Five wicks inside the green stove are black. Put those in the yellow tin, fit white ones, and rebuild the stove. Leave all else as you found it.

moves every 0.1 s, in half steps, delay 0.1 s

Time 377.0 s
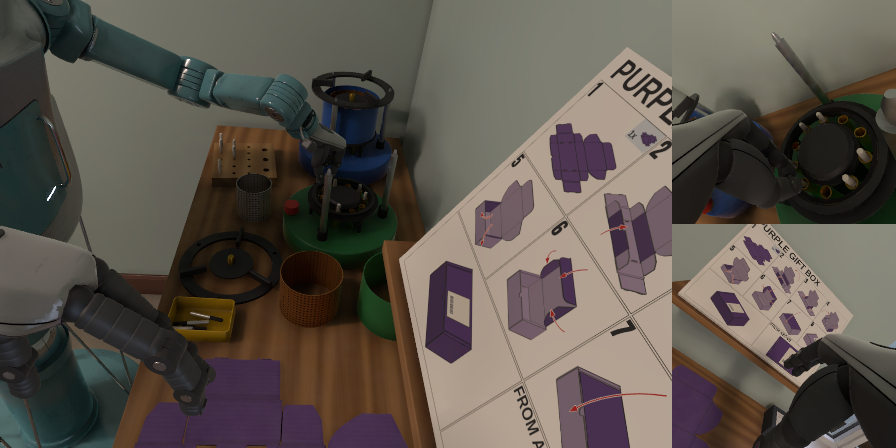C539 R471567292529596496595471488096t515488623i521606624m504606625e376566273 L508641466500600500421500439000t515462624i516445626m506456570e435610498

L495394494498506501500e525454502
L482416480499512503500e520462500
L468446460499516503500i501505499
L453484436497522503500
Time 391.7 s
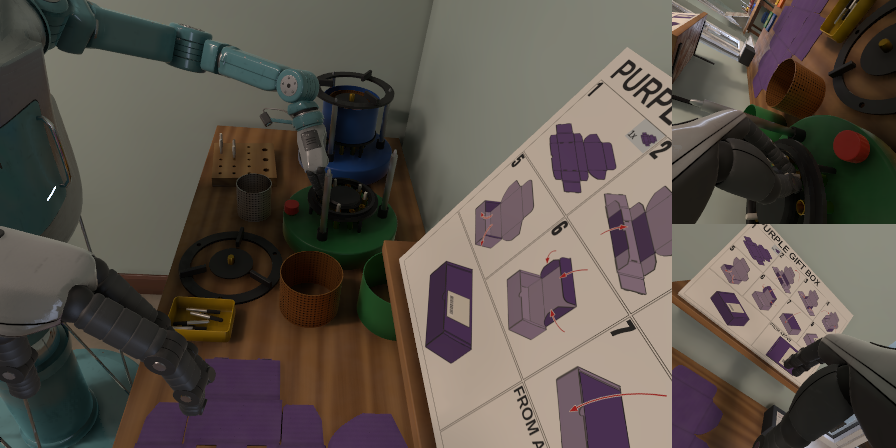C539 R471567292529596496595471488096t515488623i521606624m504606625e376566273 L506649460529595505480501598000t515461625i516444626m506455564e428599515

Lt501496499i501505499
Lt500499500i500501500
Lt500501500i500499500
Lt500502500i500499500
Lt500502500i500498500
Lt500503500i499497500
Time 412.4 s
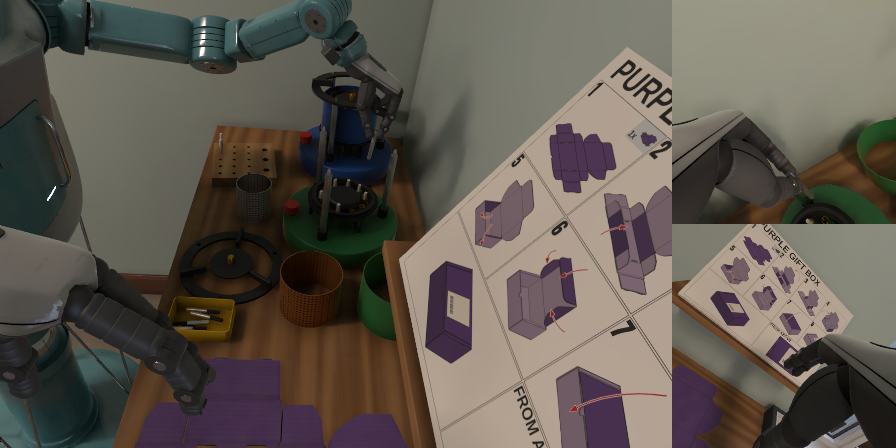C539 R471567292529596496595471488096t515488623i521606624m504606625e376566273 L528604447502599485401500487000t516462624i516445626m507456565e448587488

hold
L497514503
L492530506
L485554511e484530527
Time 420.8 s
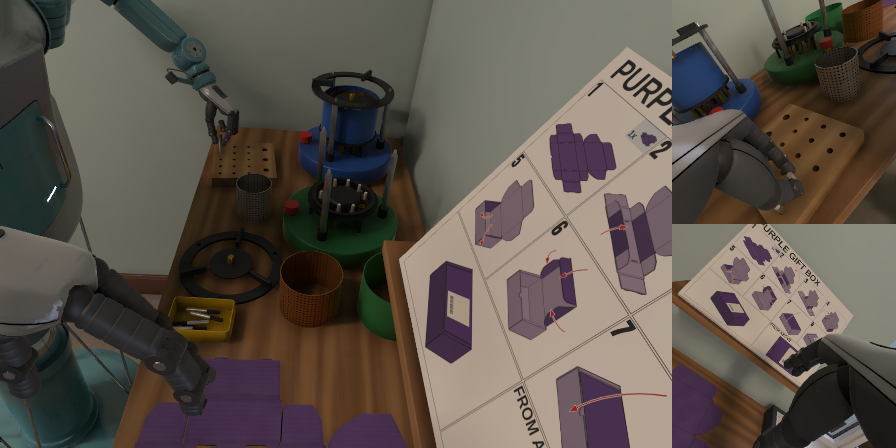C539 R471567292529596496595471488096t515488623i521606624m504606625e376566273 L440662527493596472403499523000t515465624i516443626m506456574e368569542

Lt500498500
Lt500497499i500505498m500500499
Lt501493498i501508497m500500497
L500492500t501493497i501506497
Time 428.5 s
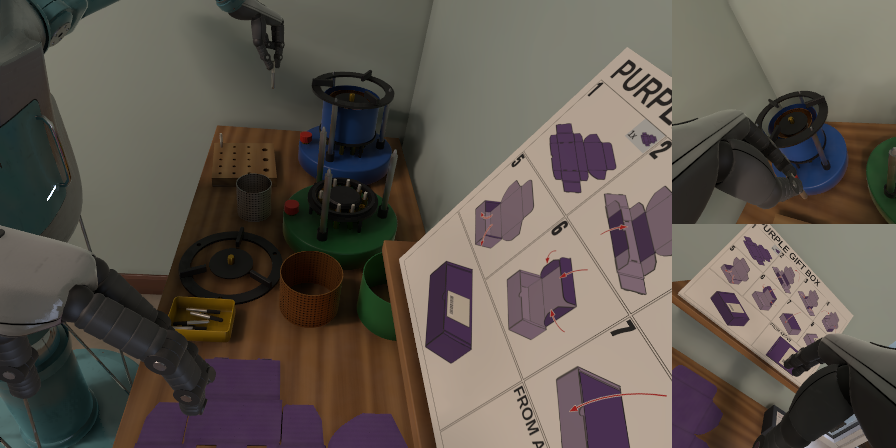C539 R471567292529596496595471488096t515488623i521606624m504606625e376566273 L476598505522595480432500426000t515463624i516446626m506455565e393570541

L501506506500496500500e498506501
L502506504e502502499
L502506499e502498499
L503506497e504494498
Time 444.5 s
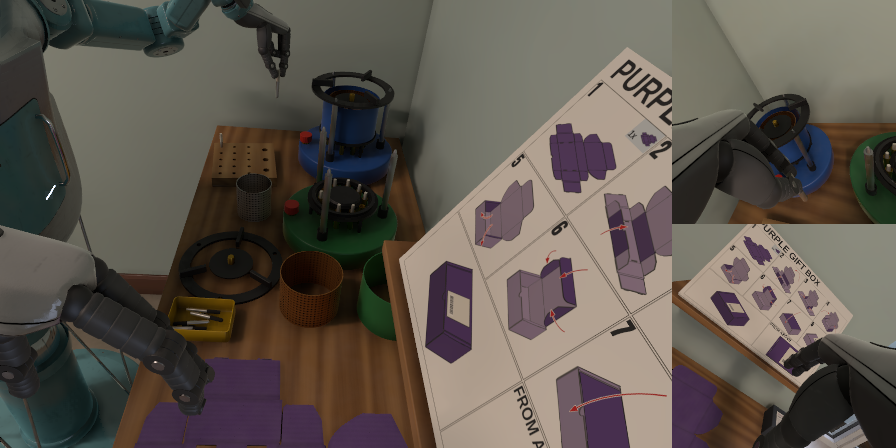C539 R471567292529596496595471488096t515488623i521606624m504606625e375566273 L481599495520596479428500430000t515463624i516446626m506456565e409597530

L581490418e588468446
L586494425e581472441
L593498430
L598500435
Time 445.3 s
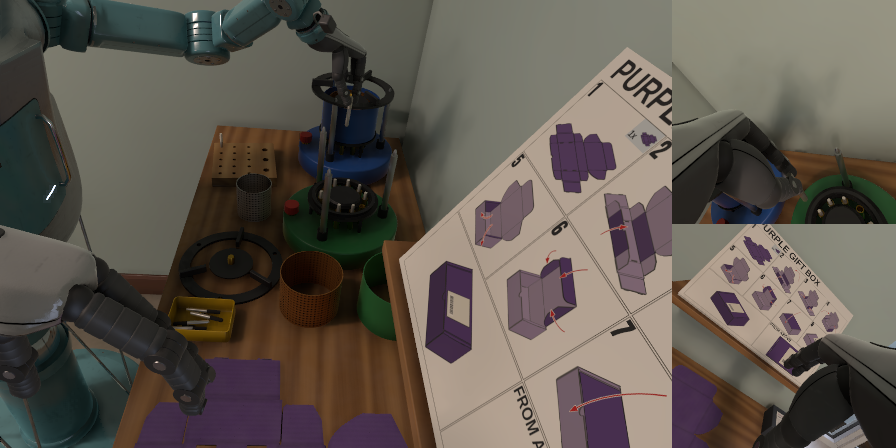C539 R471567292529596496595471488096t515488623i521606624m504606625e376566273 L519598465520596479428500430000t515463624i516446626m506456565e442588502

L562532467
L536532483
L517522494
hold
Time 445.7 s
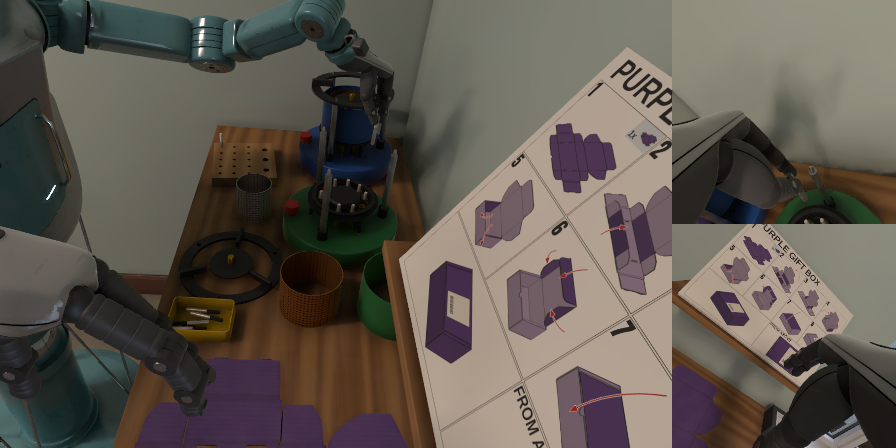C539 R471567292529596496595471488096t515488623i521606624m504606625e375566273 L530603459520596479428500431000t515463624i516446626m506456565e447587490

hold
hold
hold
L497514495
L497530488e496510502
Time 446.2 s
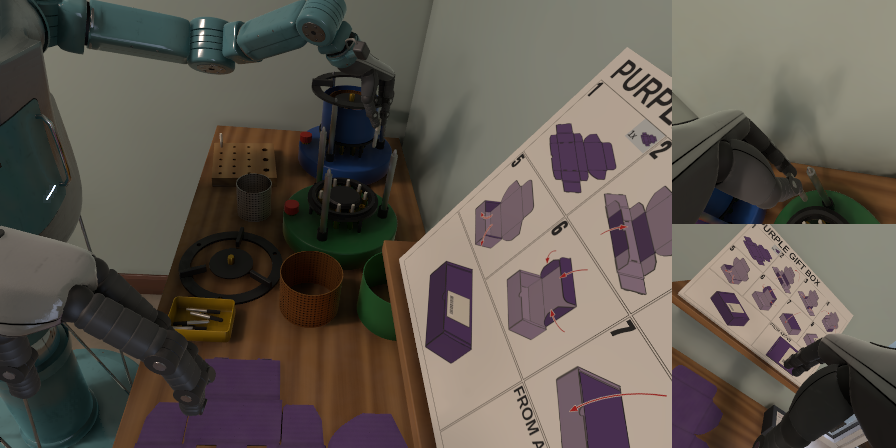C539 R471567292529596496595471488096t515488623i521606624m504606625e375566273 L531604459521595479428500431000t515463624i516446626m506456565e447588490

L495554480t502492498
L494576477
L495594480
L498596490501500502500
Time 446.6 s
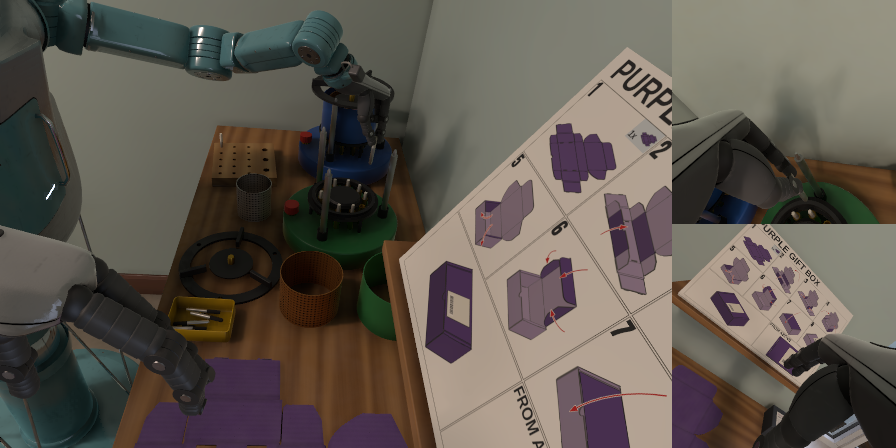C539 R471567292529596496595470488096t515488623i521606624m504606625e375565273 L530612456521595479428500431000t515463624i516446626m506456565e446593490

L498588496
L498572501
L498552501
L500534500
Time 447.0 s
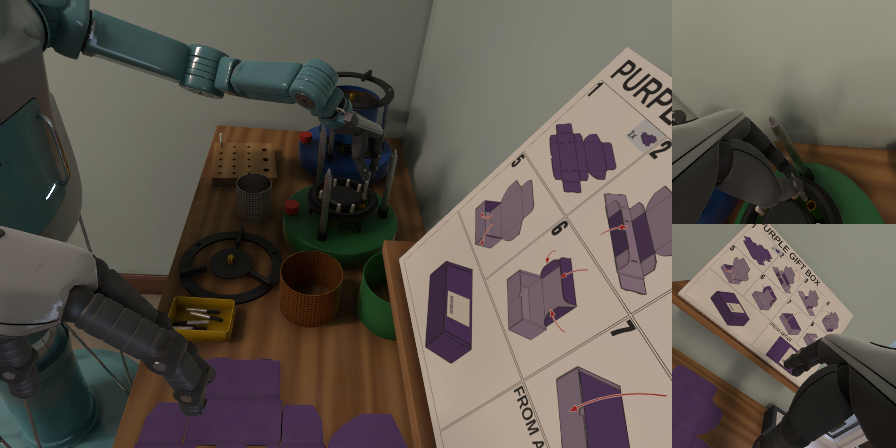C539 R471567292529596496595471488096t515488623i521606624m504606625e375565273 L529633454520596479428500431000t515463625i516446626m506456565e443601489

L500526500e497506503
L500526500
L497536499
L494548496
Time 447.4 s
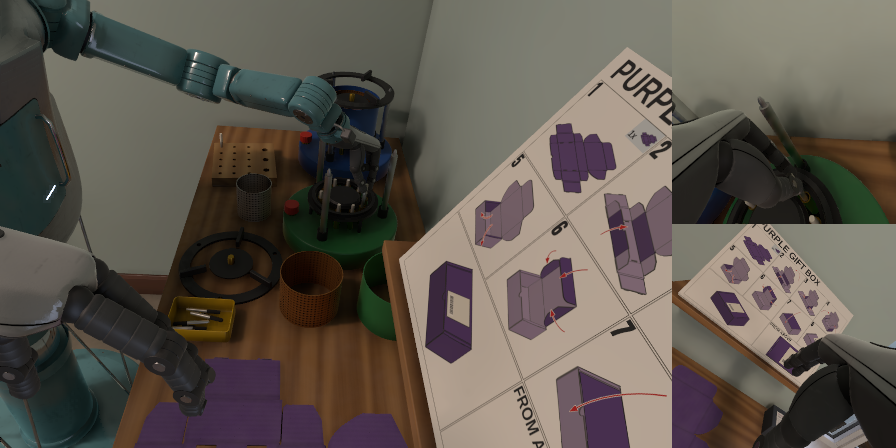C539 R471567292529596496595471488096t515488623i521606624m504606625e375566273 L529639454520596479428500431000t515463625i516446626m506456565e442604489

L494546496
L497536497
L499520498
hold
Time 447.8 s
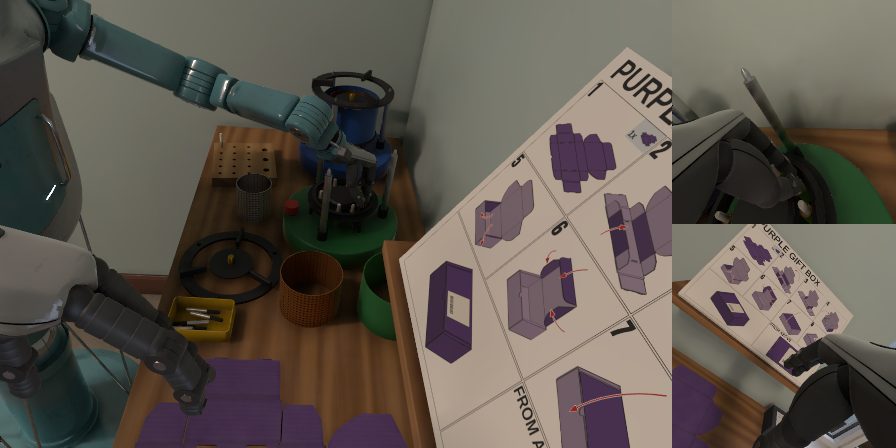C539 R471567292529596496595471488096t515488623i521606624m504606625e375566273 L529647454520596479428500431000t515463625i516446626m506456565e440607488

hold
hold
Lt501496499i501504499
Lt500499500i500499500
Lt500501500
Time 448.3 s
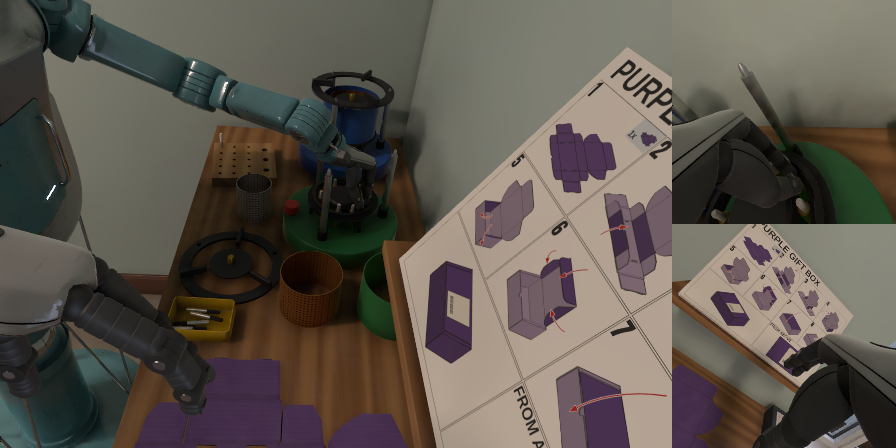C539 R471567292529596496595471488096t515488623i521606624m504606625e375566273 L529649454520596479428500431000t515463625i516445626m506456565e440608488

Lt500502500i500498500
Lt500503500
Lt500503500i499497500
Lt500506500i498491499m500501503
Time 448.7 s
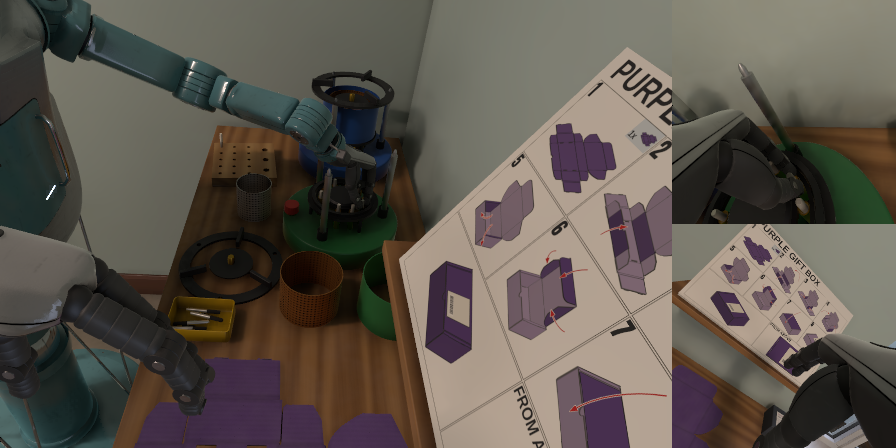C539 R471567292529596496595471488096t515488623i521606624m504606625e375566273 L529649454520596479428500431000t515465625i516444626m506456565e440608488

Lt500503500i498490499m500502504
Li499490499m500500507
Lt500502500i499493500
Lt500503500
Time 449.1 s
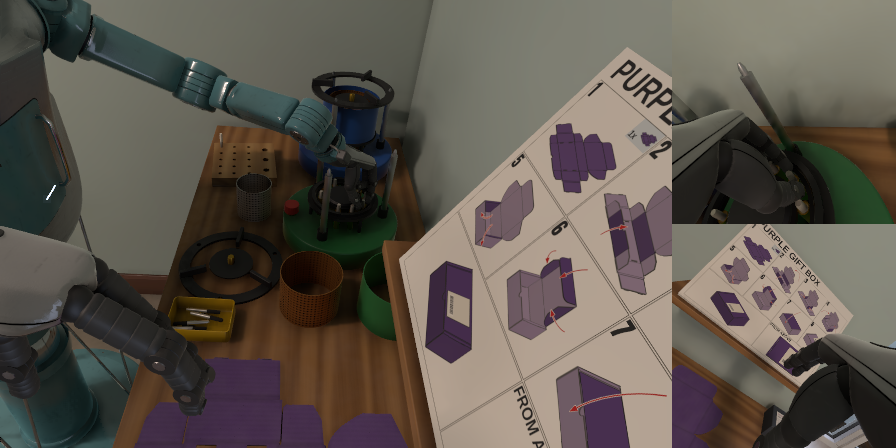C539 R471567292529596496595471488096t515488623i521606624m504606625e375566273 L529649454520596479428500431005t515467624i515437625m506457569e440608488

Lm500500502
L500492500i499498501m500500502
L500478500t500504501
L500450500t500504501i500500501
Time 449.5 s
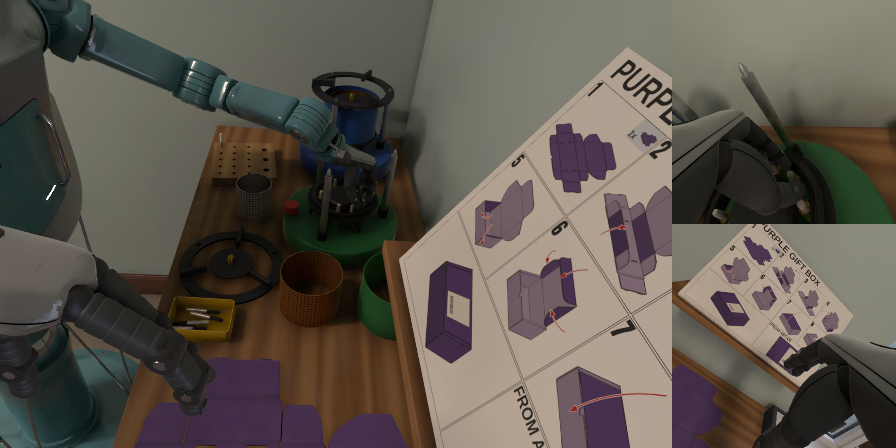C539 R471567292529596496595471488096t515488623i521606624m504606625e375566273 L528648454520596479428500431008t515468624i515433625m506457573e440608488

L500420500t500501500i500504500
L500400500t500499500e518458509
L498392501e519450509
L487398510501502502500i500502500
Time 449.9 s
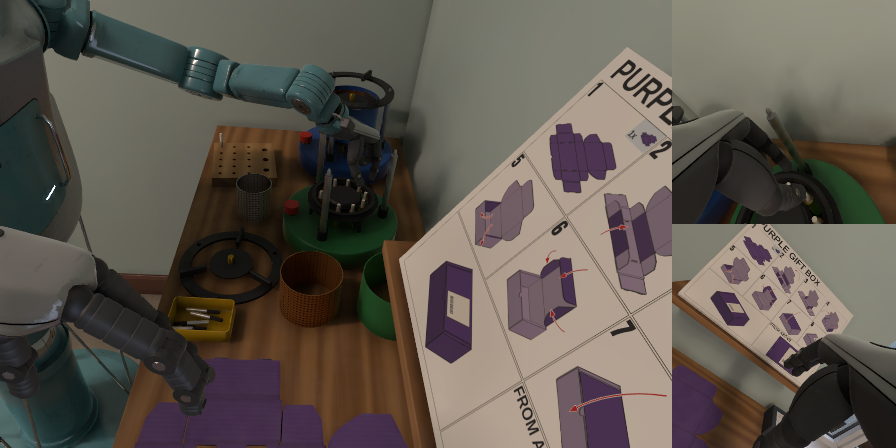C539 R471567292529596496595471488096t515488623i521606624m504606625e375566273 L528631454520596479428500431009t515470625i515436625m506457574e442602489

L471410527502502504500
L450434545503502503500
L434462562504504505500
L422484569505504506500
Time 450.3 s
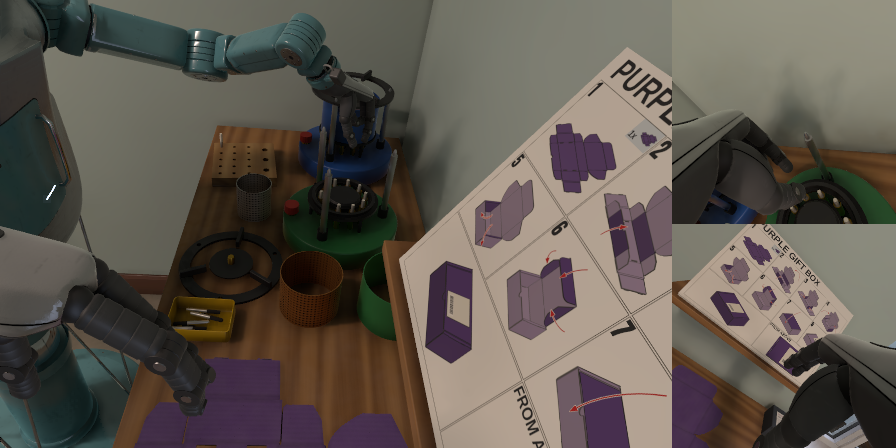C539 R471567292529596497595471488096t515488623i521606624m504606625e375566273 L521614461519596480427500432008t515470625i515437626m506457574e443595496

L417492574505504506500e446498584
L417496574505506506500e438492586
L417500574505506506500
L419510573505506506500
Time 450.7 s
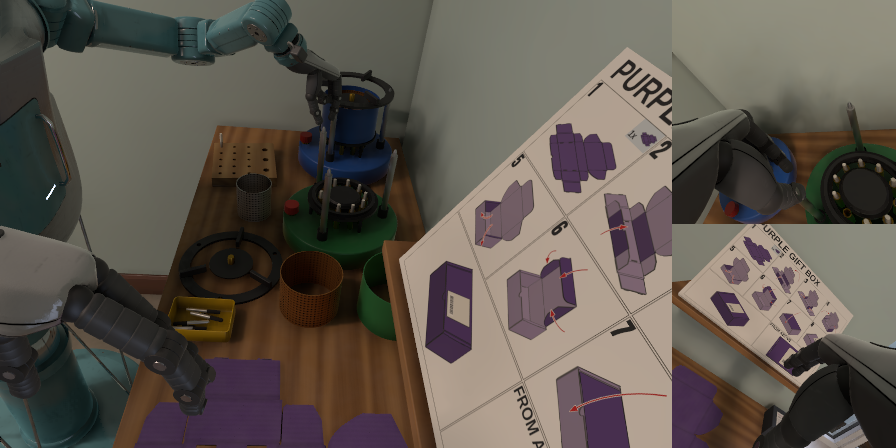C539 R471567292529596497595471488096t515488623i521606624m504606625e375565273 L503612476514598483424500434008t515470625i515437625m506457574e432595513

L422526569505506506500
L424538568508506507500
L425544568508506507500
L425546568505504506500
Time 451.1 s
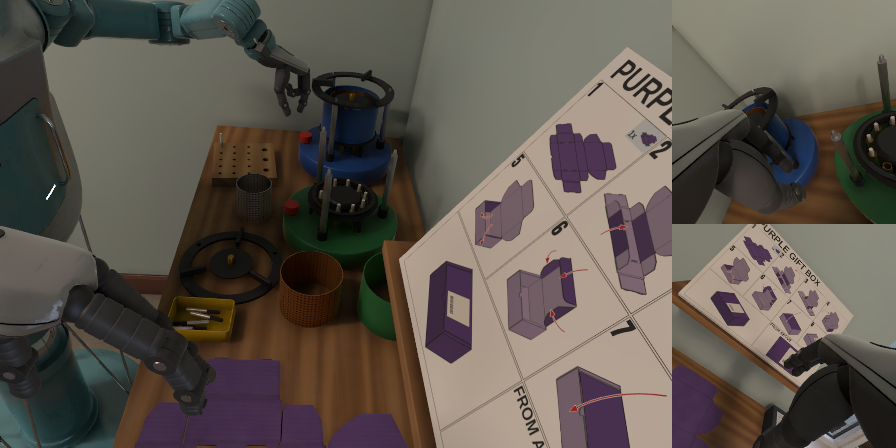C539 R471567292529596497595471488096t515488623i521606624m504606625e375565273 L487617491510599488422500438008t515470625i515437625m506457574e414592529

L425546566505504506500
L426544565507506506500
L426544565507506506500e417372521
L425544566505506506500
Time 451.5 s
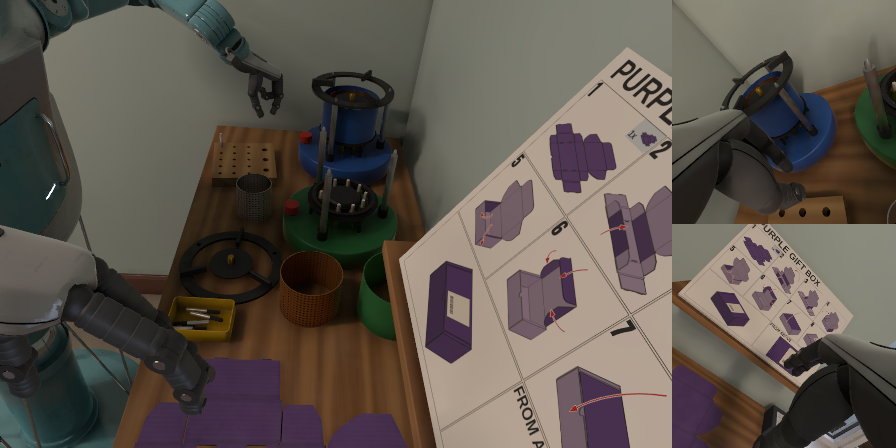C539 R471567292529596497595471488096t515488623i521606624m504606625e375565273 L473626503506599492420500440008t515470625i515437625m506457574e394573540

L425544568504504505500
L425546568506504504500
L427546567506504504500
L426544565504504505500
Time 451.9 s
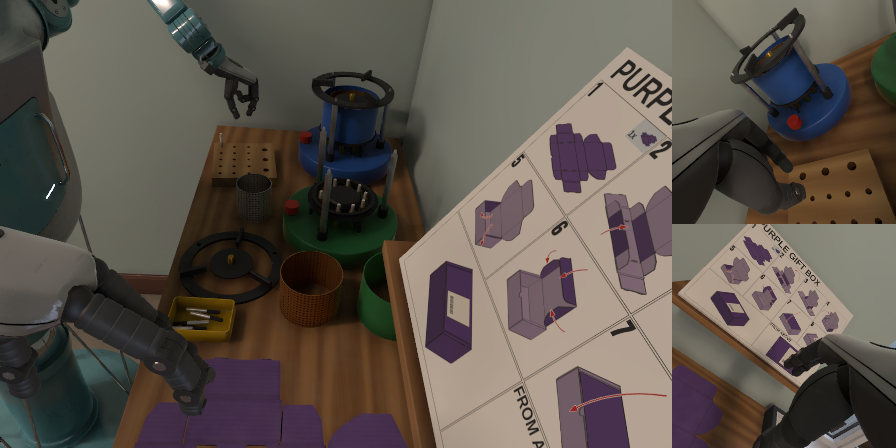C539 R471567292529596497595471488096t515488623i521606624m504606625e375565273 L455637519503600497417500444008t515470625i515437625m506457574e381552540

L427542562504504505500
L439536555503504503500
L459526539503502503500
L477516522
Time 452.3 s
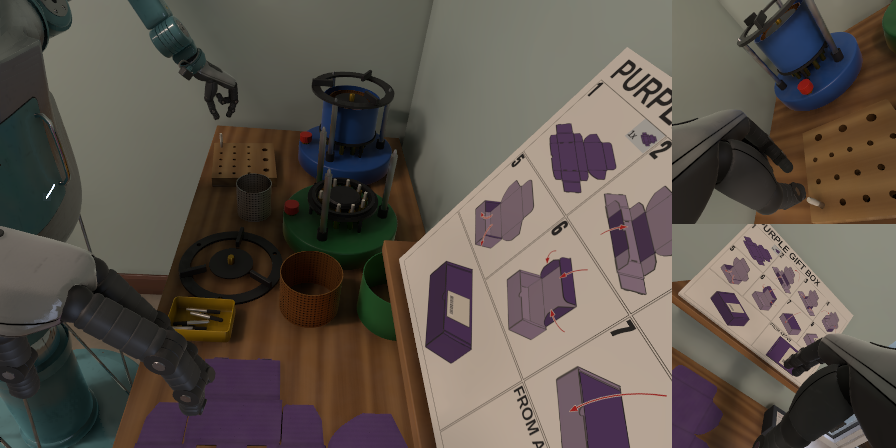C539 R471567292529596497595471488096t515488623i521606624m504606625e375565273 L442644531500600499416500446008t515470625i515437625m506457574e374544537

L491506509
L496502502
L500500500
hold
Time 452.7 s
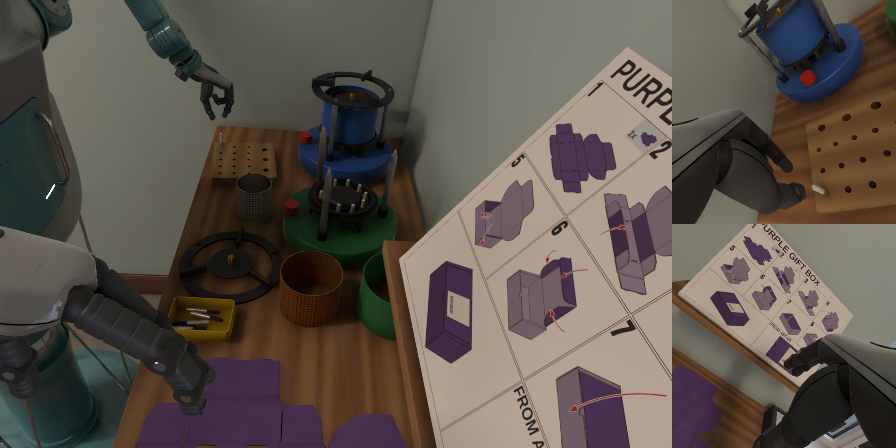C539 R471567292529596496595471488096t515488623i521606624m504606625e375565273 L439647533499600500416499446008t515470625i515437625m506457574e373544537

hold
hold
L500512500
L502526499
L503544501
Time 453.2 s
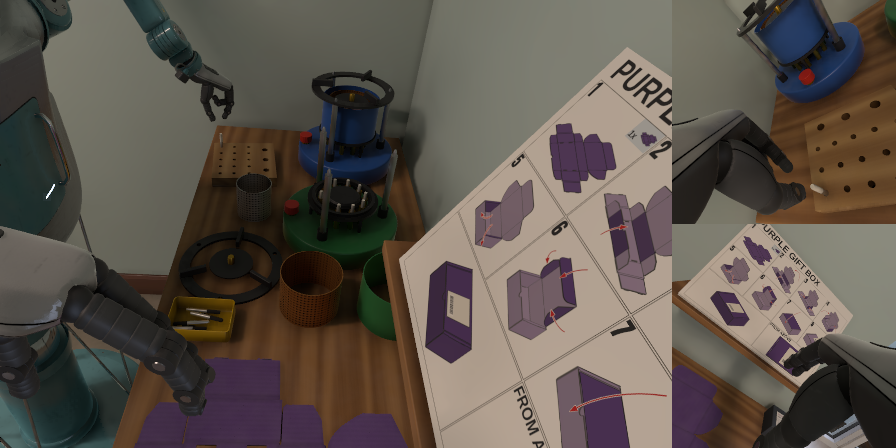C539 R471567292529596497595471488096t515488623i521606624m504606625e375565273 L439648533499600500416499446008t515470625i515437625m506457574e373545538

L501556502
L500550500
L500536500
L500524500501500497500
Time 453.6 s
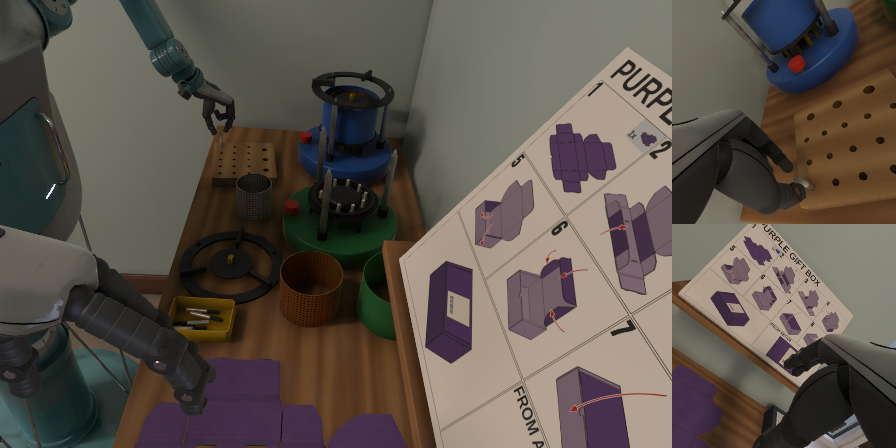C539 R471567292529596496595471488096t515488623i521606624m504606625e375565273 L439658534499600500416499446008t515470625i515437625m506457574e376553540

L500518500
L500510500
hold
hold
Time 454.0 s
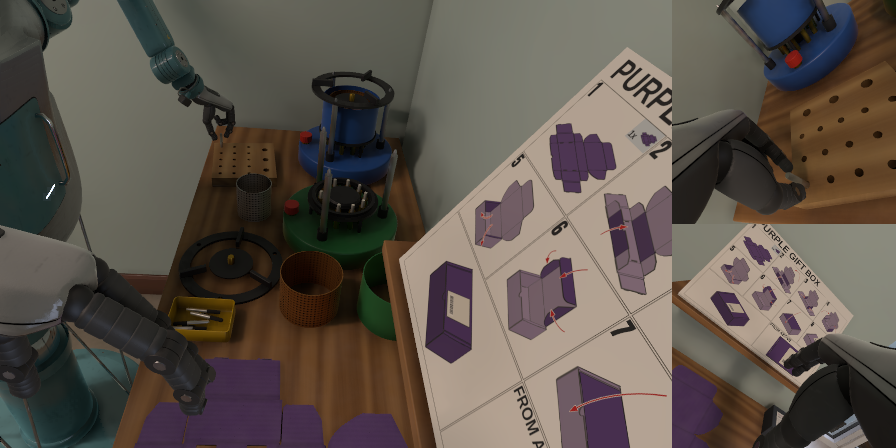C539 R471567292529596496595471488096t515488623i521606624m504606625e375565273 L439661534500600500416500446008t515470625i515437625m506457574e378557541

hold
Lt500494500i501505500
hold
Lt500494500i501506500
Lt500495500i500505500
Lt500495500i500505500
